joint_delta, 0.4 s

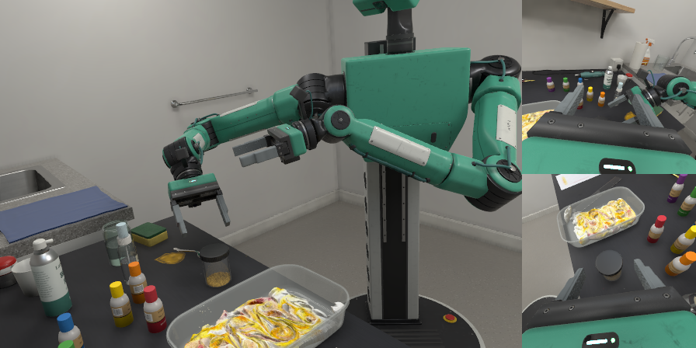R joints -45 69 46 115 -83 48 -27, 496 -510 122, 67 38 -64, 49 -87 0, 88. L joints 61 -16 -65 87 -150 41 22, 504 -405 279, 32 -93 -17, -95 -33 -1, 88. Torso joints 621. Camera 1289 -248 480, -94 -15 -29, -12 99 -10

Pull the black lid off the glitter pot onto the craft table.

R513507545508508549528500 L503499503500503503499500 T462
